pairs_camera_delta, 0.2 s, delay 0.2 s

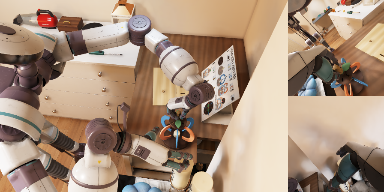R 91 160 797, 56 0 83, 67 58 -46, 119, tips 21 -14 152, 30 130 154, 6 130 155. L 176 101 1230, 15 65 75, 94 14 -31, 10, tips 21 -41 152, 34 -80 154, 9 -63 153. Base. Camera 1253, -3 -62 -79

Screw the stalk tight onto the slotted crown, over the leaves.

R: position x=+0 y=-1 z=+1 thumb thumb_x=+0 thumb_y=+0 thumb_z=+0 index index_x=+0 index_y=+0 index_z=+0 middle middle_x=+0 middle_y=+0 middle_z=+0 | L: position x=+0 y=+0 z=+2 rotation rx=+0.7 ry=+3.0 rz=+3.6 grip=+2 thumb thumb_x=+0 thumb_y=+2 thumb_z=+0 index index_x=+0 index_y=-1 index_z=+0 middle middle_x=-1 middle_y=-1 middle_z=+0 | base forward=+0 left=+0 turn_left=+0.0
